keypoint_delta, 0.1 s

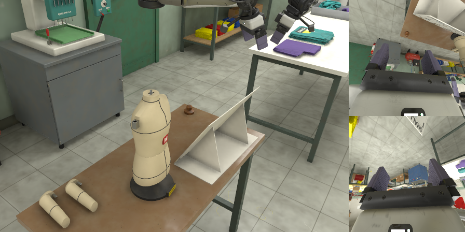R 317 369 1150, 38 92 11, -28 0 96, 94. L 459 408 1328, -31 94 14, -46 -2 -89, 78. Base. Camera 877, 2 53 85, 100 -3 0

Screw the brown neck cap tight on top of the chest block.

R499500499499499500499499500 L499500499499500500499500499 B486516528
